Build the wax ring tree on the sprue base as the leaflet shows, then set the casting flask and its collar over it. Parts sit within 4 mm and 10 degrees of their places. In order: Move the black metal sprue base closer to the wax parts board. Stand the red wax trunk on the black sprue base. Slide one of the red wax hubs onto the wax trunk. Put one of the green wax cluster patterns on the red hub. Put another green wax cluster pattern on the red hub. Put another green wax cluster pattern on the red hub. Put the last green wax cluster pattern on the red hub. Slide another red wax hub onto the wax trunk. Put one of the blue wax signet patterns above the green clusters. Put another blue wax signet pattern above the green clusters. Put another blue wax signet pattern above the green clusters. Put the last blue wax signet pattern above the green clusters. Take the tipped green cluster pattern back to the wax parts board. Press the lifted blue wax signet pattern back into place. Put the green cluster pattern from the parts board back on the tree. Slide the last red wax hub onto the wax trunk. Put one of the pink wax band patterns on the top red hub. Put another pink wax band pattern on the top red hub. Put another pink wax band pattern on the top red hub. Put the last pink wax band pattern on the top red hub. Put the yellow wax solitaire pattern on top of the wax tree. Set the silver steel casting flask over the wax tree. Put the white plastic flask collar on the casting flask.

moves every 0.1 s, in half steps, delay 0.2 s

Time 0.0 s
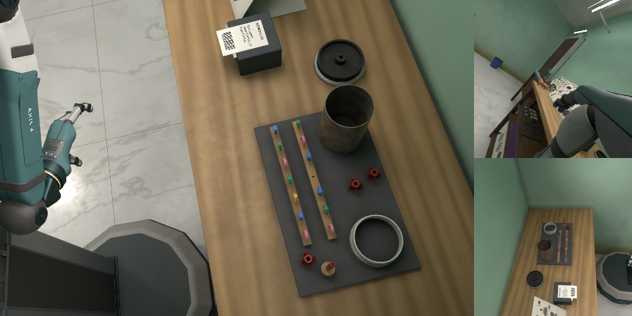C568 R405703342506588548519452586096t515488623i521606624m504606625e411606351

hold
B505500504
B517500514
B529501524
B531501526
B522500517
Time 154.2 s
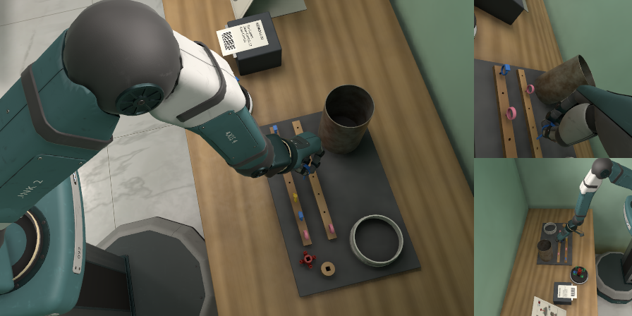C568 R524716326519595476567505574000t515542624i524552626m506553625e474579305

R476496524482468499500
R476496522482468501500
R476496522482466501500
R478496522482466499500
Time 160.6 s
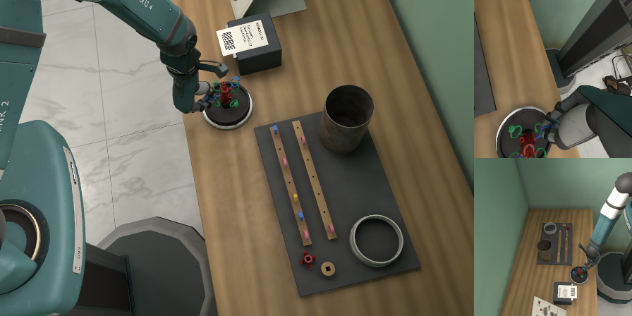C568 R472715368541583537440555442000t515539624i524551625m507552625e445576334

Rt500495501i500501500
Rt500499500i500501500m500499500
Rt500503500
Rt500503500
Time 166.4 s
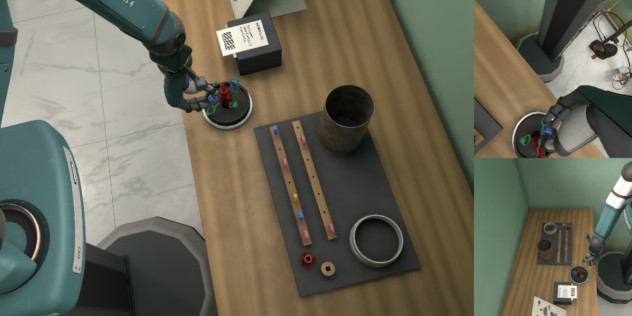C568 R474704363560577519425563482022t515528625i524565625m506565625e441566327

R514494499508536499500
R512494499510536499500
R514496499510536499500
R514496497510536499500
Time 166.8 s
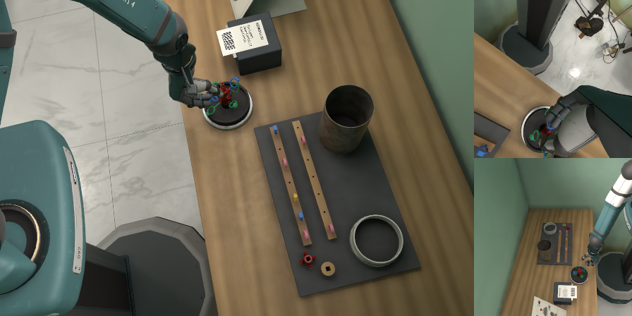C568 R477702362566575506425565511022t515528625i524565625m506565625e442566326

R514498497512536499500
R514498497512536499500
R516498497512536499500
R516498497514536499500
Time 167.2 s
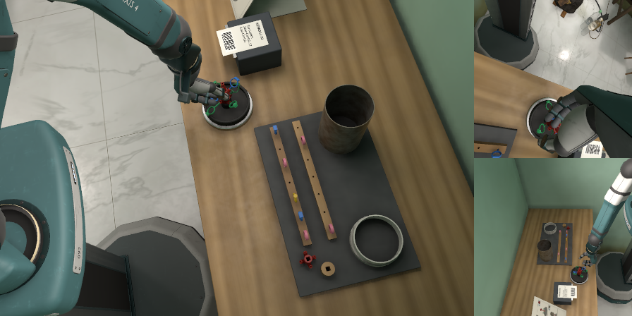C568 R480702361566575495430564533022t515528625i524565625m506565625e443565325

R516500497514536499500
R516502495514534499500
R518502495514534499500
R518502495514534501500
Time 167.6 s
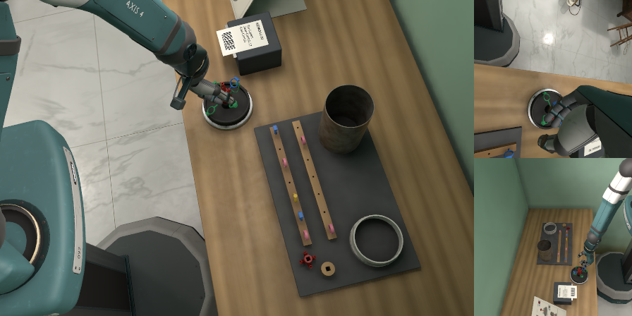C568 R483702360564576485443559557022t515528625i524565625m506565625e445565324

R516504495514534501500
R517504493516534501500
R519504493516534501500
R519504493516534501500
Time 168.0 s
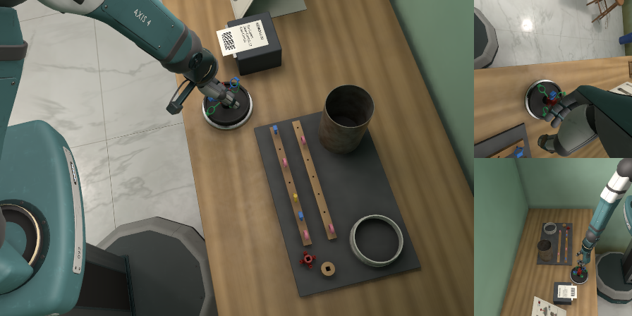C568 R487703359558578477460552576022t515528625i524565625m506565625e447566323

R521506493518534501500
R521506493518534501500
R519506493518534501500
R519506493518532503500
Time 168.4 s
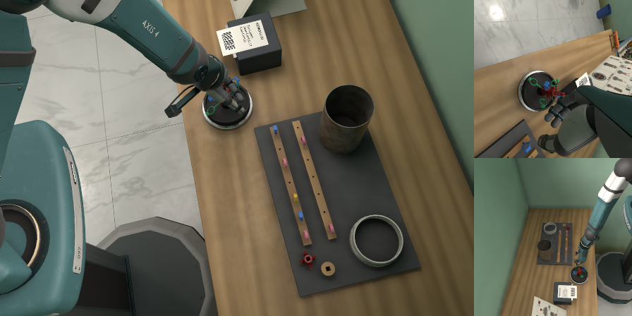C568 R491704358550583473484539591022t515528625i524565625m506565625e450567321

R521508493518532503500
R521508493518532503500
R519508493518532503500
R519508493518532503500
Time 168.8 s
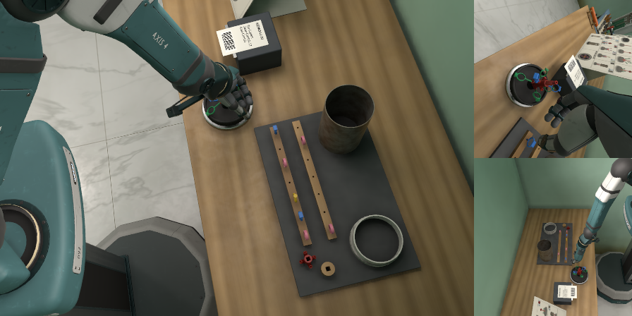C568 R495706357542587473503528596022t515528625i524565625m506565625e453569321

R519510493518532505500
R519510493520532505500
R519510493520532505500
R519510493520532505500
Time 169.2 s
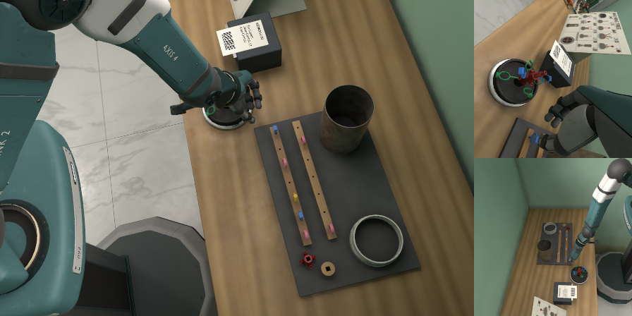C568 R498708355532592476526515595022t515528625i524565625m506565625e457571320

R521510493520532505500
R521510493520532507500
R519510493520530507500
R519512493520530507500
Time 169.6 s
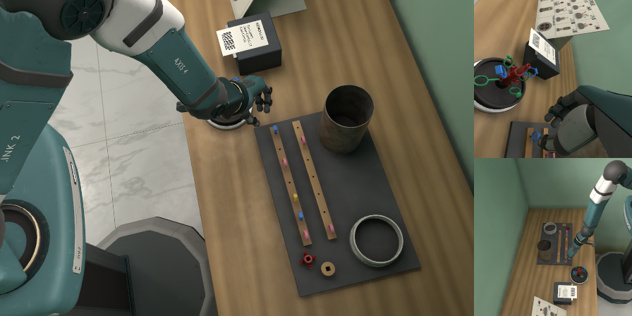C568 R502711355522596484548504588022t515528625i524565625m506565625e460574319

R519514493520530507500
R519514493522530508500
R519514493522530508500
R517516493522530508500
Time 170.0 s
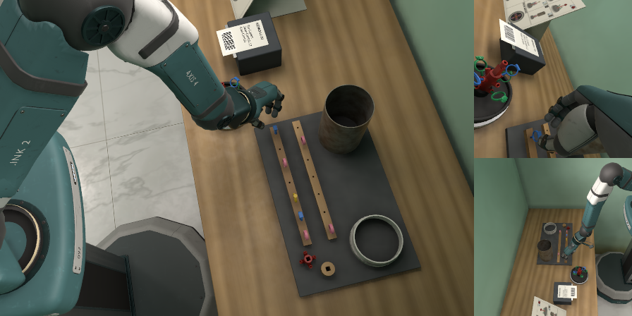C568 R506714354513599495567495574022t515528625i524565625m506565625e464577319

R517518493520528507500
R514518495518524507500
R512518497514520505500
R508518497510514503500
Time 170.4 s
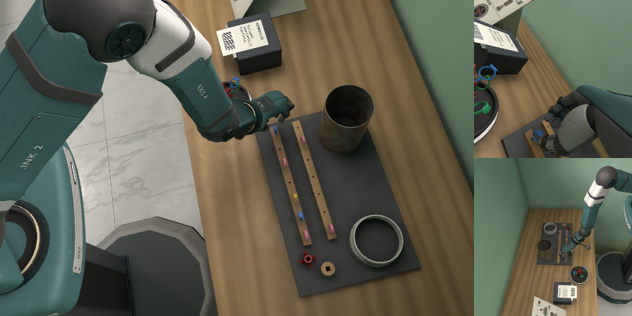C568 R509717353507599507581490557022t515528625i524565625m506565625e468582318

R504514496506508502500
R502508498
hold
hold
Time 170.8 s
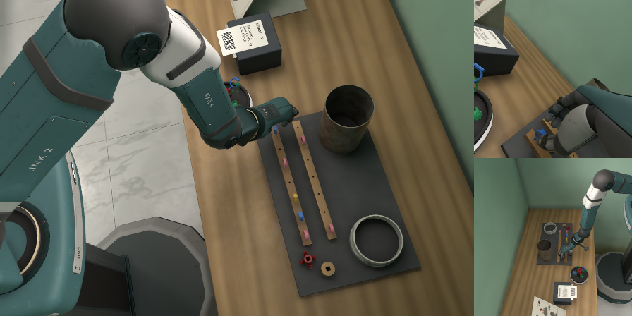C568 R510720353506599512585489551022t515528625i524565625m506565625e470585319

R500502498504506502500
R498506498508510505500
R498516500506508502500
R500526500504504500500
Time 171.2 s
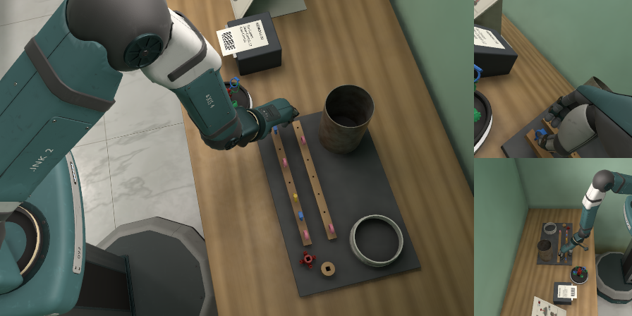C568 R510721353504599515588489547022t515528625i524565625m506565625e470586319

R500526500
R500520498
R500510500
R500504500
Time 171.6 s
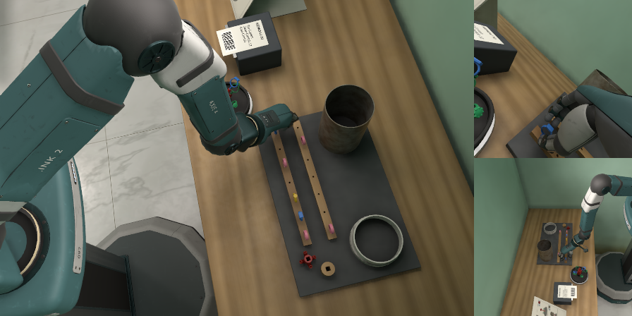C568 R510726353504599516588489546022t515528625i524565625m506565625e472591320

hold
hold
Rt500506500i500495500m500495500
hold
Rt500506500i500495500m500495500
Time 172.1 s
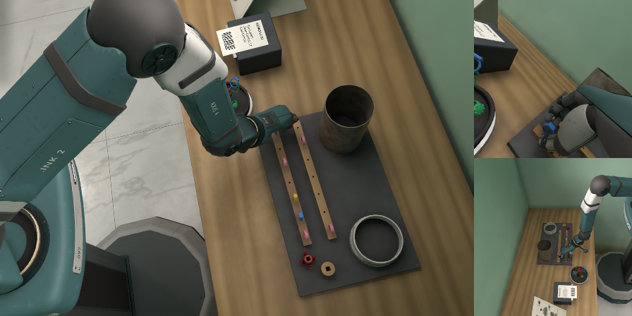C568 R510727353505599516588488546021t515529625i524565625m506564625e472591320

Rt500506500i500495500m500495500
Rt500505500i500495500m500495500
Rt500505500i500495500m500495500
Rt500506500i500494500m500495500
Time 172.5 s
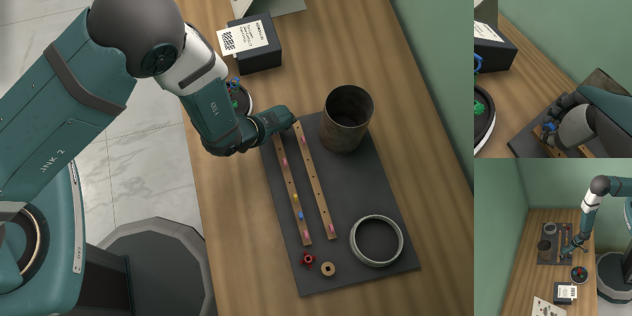C568 R510727353505599516588488546005t515537625i524557626m506557625e472591320

Rt500506500i500494500m500495500
Rt500503499i500498499m500498499
Rt501506497i499497498m500497498
Rt501509496i498497497m499496497
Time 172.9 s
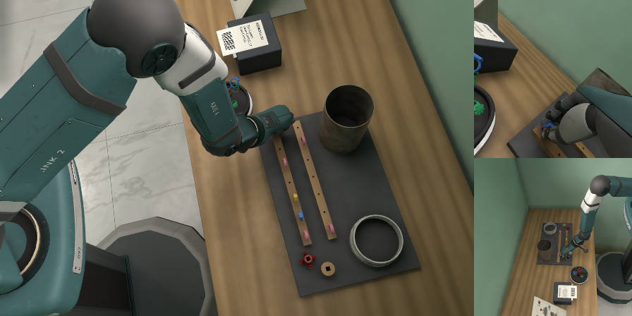C568 R510726353505599516588488546000t515539625i525554626m507554626e472591320

R498500500496494498500t501508497i499497498
R498500500490488495500t501507498i499495499m499495498
R498498502484482493500
R498498502483476489500
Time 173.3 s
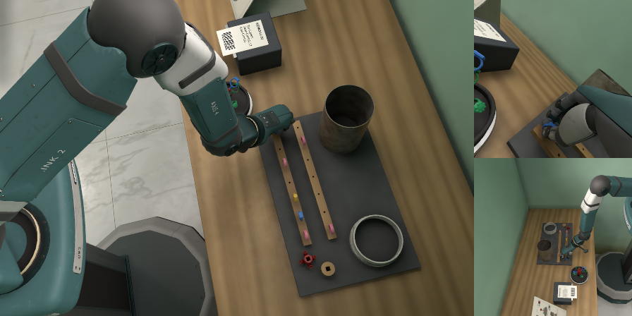C568 R510727353506599513586488550000t515542624i524555625m506554625e472591320

R496500502483476489500
R496500502485480491500
R498500502490484493500
R498500500494490494500
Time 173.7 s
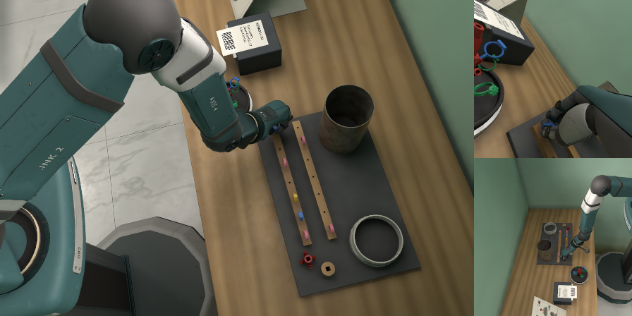C568 R510727353513599502575489565000t515542624i524554626m506554625e471591321

R498496500
R498492498498498500500
R500486498
R500482498
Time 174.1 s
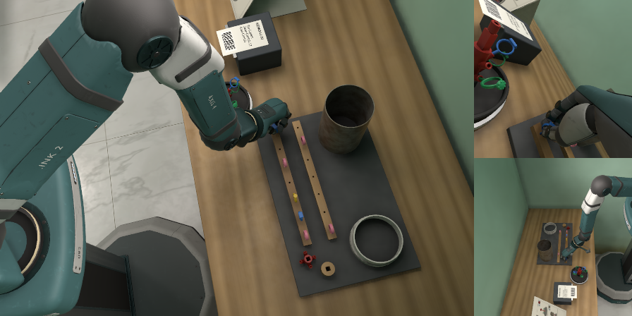C568 R509726353515599500572489569000t515542624i524554626m506554625e471590321

R500478500
R500480500
Rt500504499m500497498
Rt500503499
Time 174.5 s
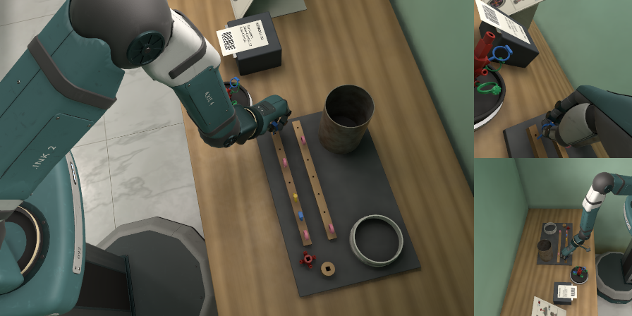C568 R509722353515599500572489569000t515542624i524553626m506553625e469586320

Rm500497499
hold
R500496500
R500486504498498500500
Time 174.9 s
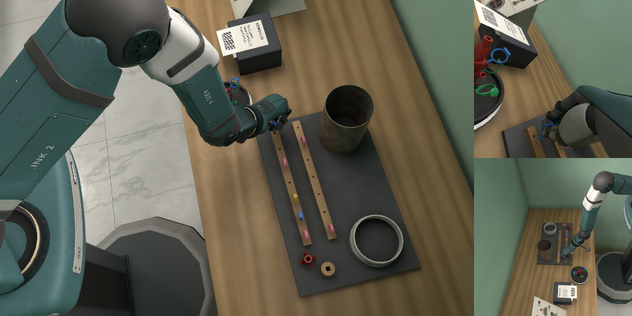C568 R509722353515599500572489569000t515542624i524553626m506553625e469586320

R497476512494492502500
R492472523488484501500
R488470533484478503500
R485472539480474503500
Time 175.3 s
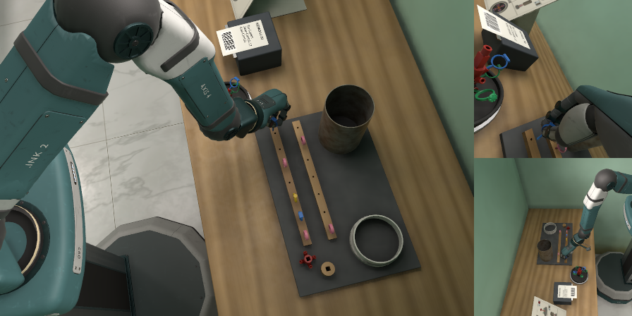C568 R508717357515599495566494575000t515542624i524553626m506553625e467582320

R485476541480472503500
R483480543480470503500
R481482541480470505500
R479480541480470505500
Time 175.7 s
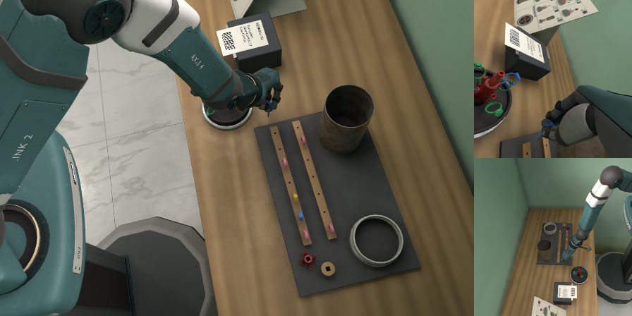C568 R505712365516597483548508587000t515542624i524553626m506553625e461577322

R479480539480470505500
R477482536482470505500
R477482536482470505500
R475484536482470505500
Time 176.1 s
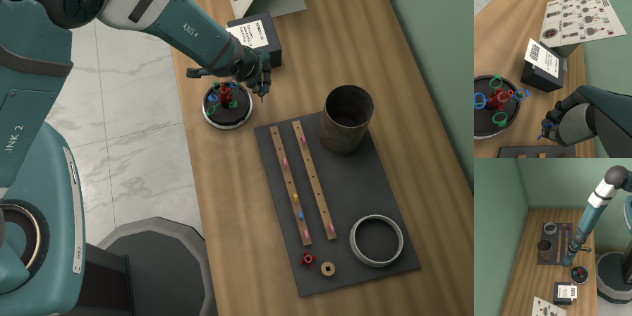C568 R500708372518594472527523593000t515542624i524553626m506553625e456575325

R473484534482470505500
R472486532482470505500
R472486530482470505500
R470490528482470505500
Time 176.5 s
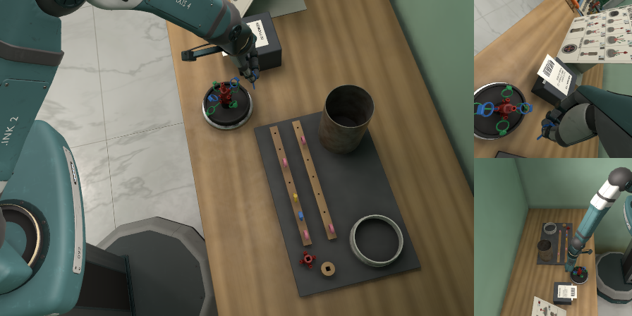C568 R495704379523590463505537593000t515542624i524553626m506553625e452575329

R468492526484470505500
R466494524484468505500
R462498519483468507500
R459504515483470507500
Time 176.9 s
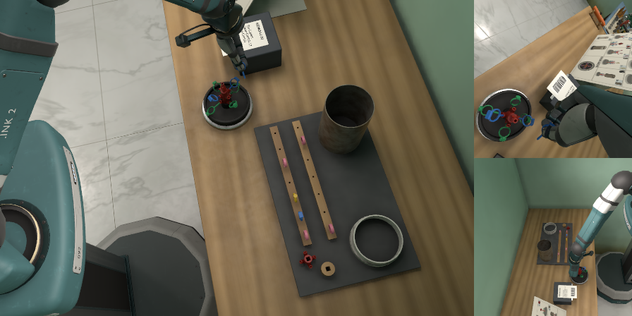C568 R489703383529587459485547587000t515542624i524553626m506553625e449577333

R457510511483468507500
R455518507486468505500
R452524500488470505500
R456528495488474505500
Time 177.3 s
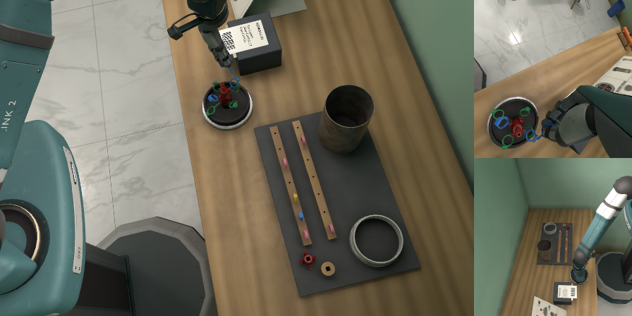C568 R480705386535583456463555574000t515542624i524553626m506553625e445580337

R465530489490478505500
R479528488494486504500
R491522487498494502500
hold
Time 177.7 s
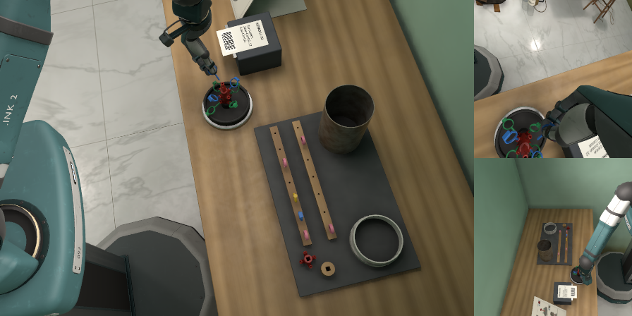C568 R473711384540581456450559563000t515542624i524553626m506553625e443583341

R500504496
hold
hold
R502502496496500502500
R504506494494500504500
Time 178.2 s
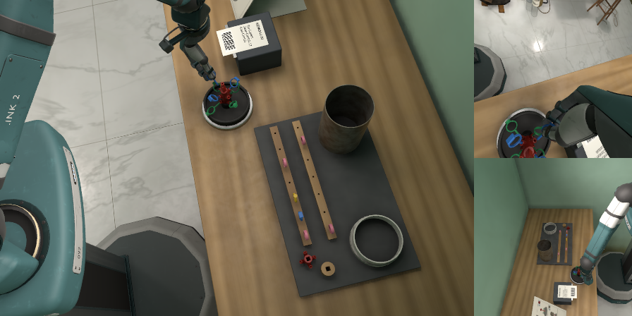C568 R473712383540581456449559563000t515542624i524553626m506553625e443584341

R504508496
R502506500
R502506500
R502504500
